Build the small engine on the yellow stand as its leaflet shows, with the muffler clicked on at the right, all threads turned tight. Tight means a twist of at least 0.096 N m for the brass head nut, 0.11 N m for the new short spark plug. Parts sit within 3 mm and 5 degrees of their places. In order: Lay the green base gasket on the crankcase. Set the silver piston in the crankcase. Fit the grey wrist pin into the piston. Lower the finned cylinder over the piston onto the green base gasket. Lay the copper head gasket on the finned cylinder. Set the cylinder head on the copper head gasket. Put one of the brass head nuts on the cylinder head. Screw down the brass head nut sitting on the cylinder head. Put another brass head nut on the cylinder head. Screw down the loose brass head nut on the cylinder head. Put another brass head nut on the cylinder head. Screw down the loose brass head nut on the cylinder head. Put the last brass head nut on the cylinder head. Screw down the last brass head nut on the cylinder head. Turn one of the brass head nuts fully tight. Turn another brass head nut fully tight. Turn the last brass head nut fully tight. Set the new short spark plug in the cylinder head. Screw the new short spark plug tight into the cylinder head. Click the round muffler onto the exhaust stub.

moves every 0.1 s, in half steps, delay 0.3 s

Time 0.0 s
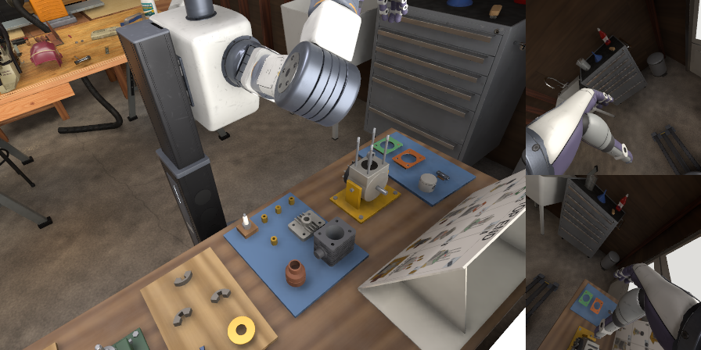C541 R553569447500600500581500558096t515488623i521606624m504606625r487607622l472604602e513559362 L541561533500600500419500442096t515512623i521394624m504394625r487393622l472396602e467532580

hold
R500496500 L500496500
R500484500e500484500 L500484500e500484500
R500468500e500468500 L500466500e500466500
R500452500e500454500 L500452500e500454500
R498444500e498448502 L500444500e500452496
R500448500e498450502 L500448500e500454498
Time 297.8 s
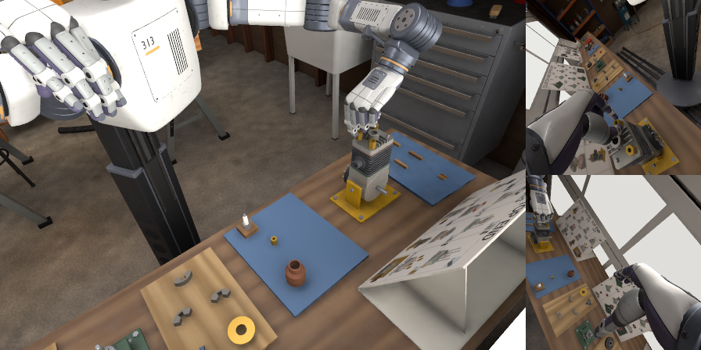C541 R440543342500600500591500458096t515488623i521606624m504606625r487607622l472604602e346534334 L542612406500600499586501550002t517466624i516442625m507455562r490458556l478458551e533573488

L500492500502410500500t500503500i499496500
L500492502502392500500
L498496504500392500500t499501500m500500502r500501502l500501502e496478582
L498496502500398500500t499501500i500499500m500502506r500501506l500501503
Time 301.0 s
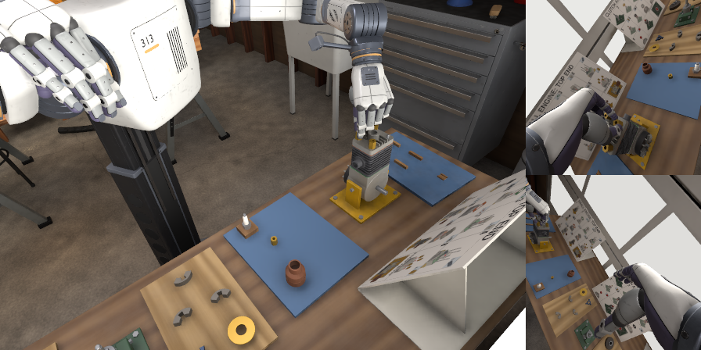C541 R440543341500600500591500458096t515488623i521606624m504606625r487607622l472604602e346533334 L542612406500600501526499597002t516465624i516441625m507456567r490460558l479460553e532576507

L500500498500606502500t500487496m500500497r500499499l500499499e500486406
L500500498500568500500
hold
Lm500499499r499499499
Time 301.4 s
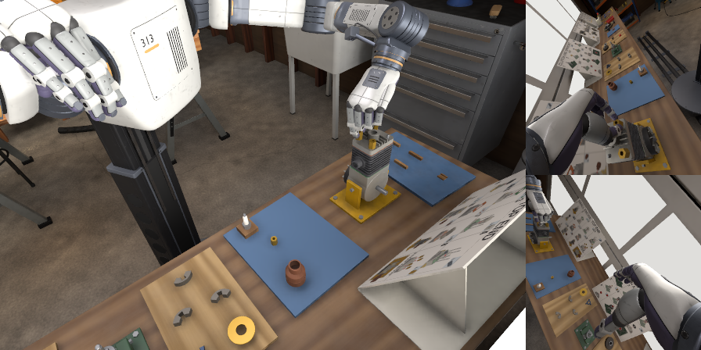C541 R440543342500600500591500458096t515488623i521606624m504606625r487607622l472604602e346533334 L542612406500600500580500560002t516466624i516442625m507456564r490459557l478459552e532576490

L500500500502502500500
hold
hold
L500498498500496500500t499491497i501509497r500499500
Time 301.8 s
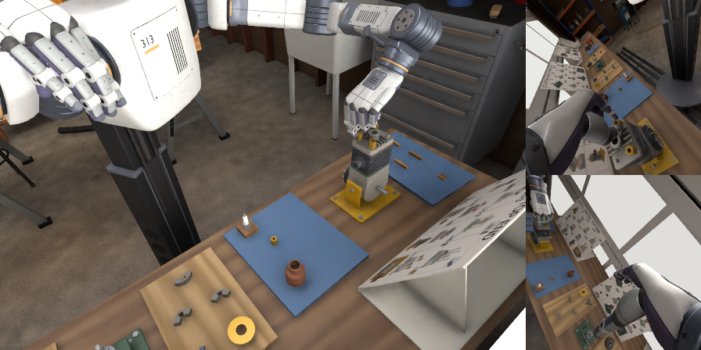C541 R440543342500600500591500458096t515488623i521606624m504606625r487607622l472604602e346533334 L542612406500600500587500550002t516466624i516442625m507455562r490458556l478458551e532575487

L500496498500484500500t500497499i501502499r500499500
L500494498500448498500t500501500i500499500r500501500
L502490498502410498500t500503500i499497500r500501500
L500490502500392500500i499497500e497496596
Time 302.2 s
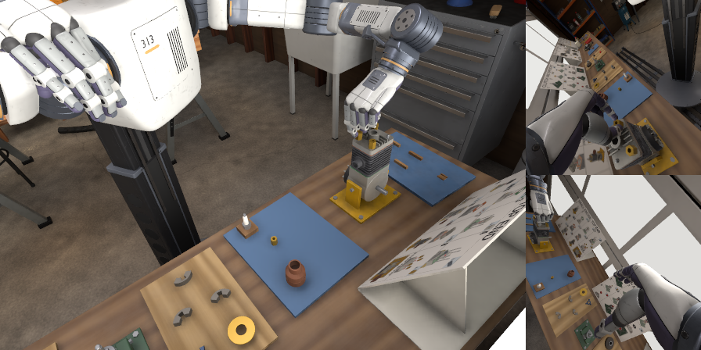C541 R440543342500600500591500458096t515488623i521606624m504606625r487607622l472604602e346533334 L542612406500600500582500557004t516467624i516441625m507455562r490457556l478458551e533575488

L498494504498390500500t500501500
L498498502498394500500t500501500i500498500m500501505r500500503l501502502
L500500500500398500500t499501500i500498500m500503506r500501504l500501503
L500502498500400500500m500500506r500501507l500502506e496510518
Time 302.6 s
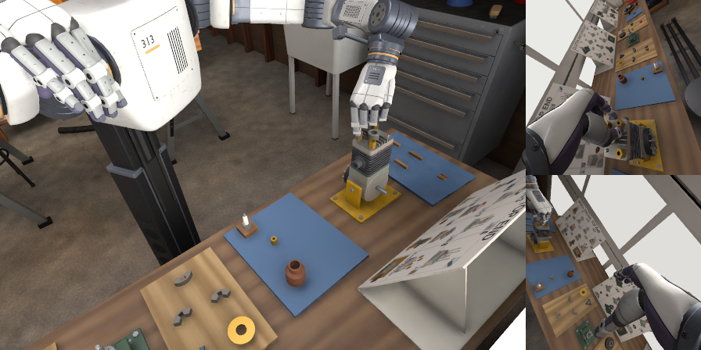C541 R440543342500600500591500458096t515488623i521606624m504606625r487607622l472604602e346533334 L543610406500600501522499598007t516469624i515438625m507455562r490458556l478458551e532575505

L498502498500398500500m500500503e494546490
L498504500500394500500m500500502r500500504l500500503
L500506500500388500500m499500502r500500502l501500502
L502506500500400498500m499500502r500500502
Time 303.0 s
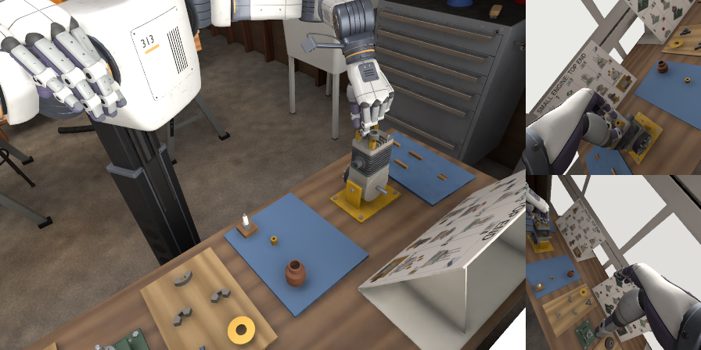C541 R440543341500600500591500458096t515488623i521606624m504606625r487607622l472604602e346533334 L542610406500600501461499592009t515470624i515436625m507456569r490460563l478461557e531577509

L500504500500440498500m500500502
L500502500m500500502l500500501
Lm500500502
Lm500500502
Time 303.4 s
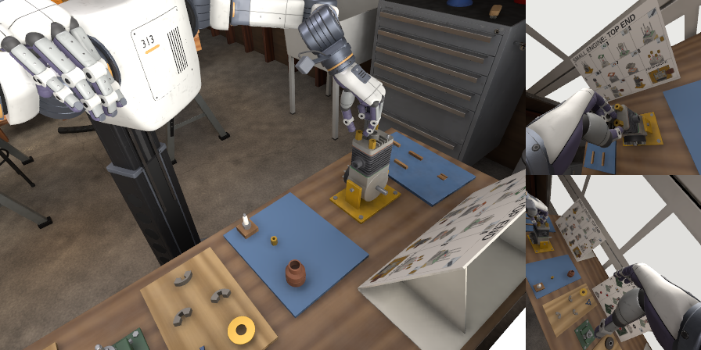C541 R440543341500600500591500458096t515488623i521606624m504606625r487607622l472604602e346533334 L542611406500600499413501550008t515470624i516436625m506457571r490460566l479461559e532580500

Lm500500502
Lt500497500i500502500
L500502498t500496500i500503500
L500504500500502502500i500504500
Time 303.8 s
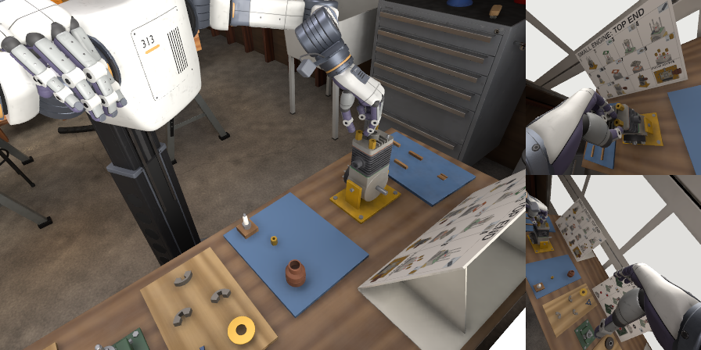C541 R440543342500600500591500458096t515488623i521606624m504606625r487607622l472604602e346533334 L542611406500600500413500550008t515470624i516436625m506457573r490460566l478461560e532580500

L500504500t500496500i500504500
L502502500500502500500i500500501
L500502500500504500500t500498499i501503499
L500502500500510500500t500493497i501508497m500500498r500500498l501500498
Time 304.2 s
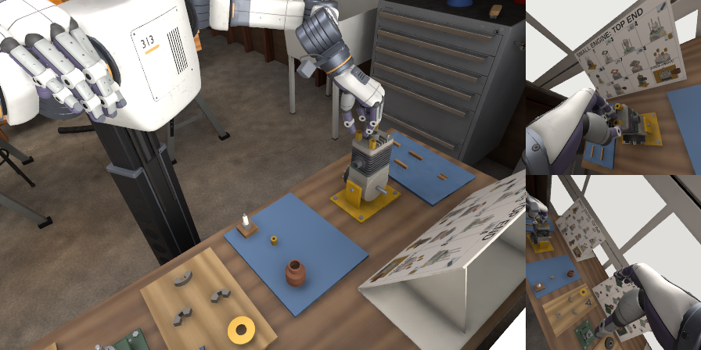C541 R440543341500600500591500458096t515488623i521606624m504606625r487607622l472604602e346533334 L542611406500600500414500551003t515466624i515439626m506457574r490460566l478461560e532580500

L502502500500544500500t501488496i502513495m500500497r500500497
L500502500500584502500t501487496m500500497r500500497l501500497
L500500502500604500500m500500497r500500497
L502500500498604500500m500500497r500500497l501500497e497486536
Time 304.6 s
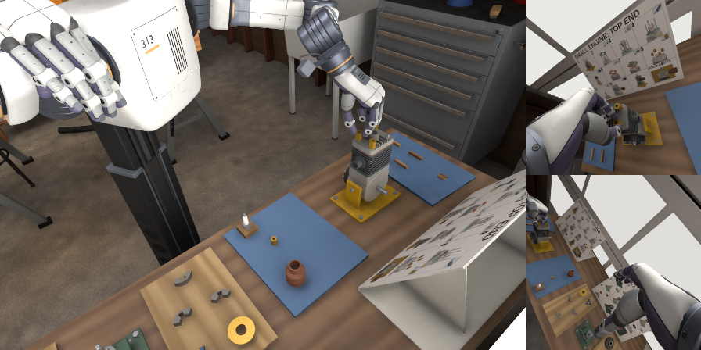C541 R440543341500600500591500458096t515488623i521606624m504606625r487607622l472604602e346533334 L542612406500600501426499568002t515466624i516441625m506457572r490460564l479461558e531580503

L502500498498600500500i502512496m500500497r500500497
L502500498500600502500m500500497r500500497l500500498
L502500498500602502500m500500497r500499497l500500498
L502500498498608502500
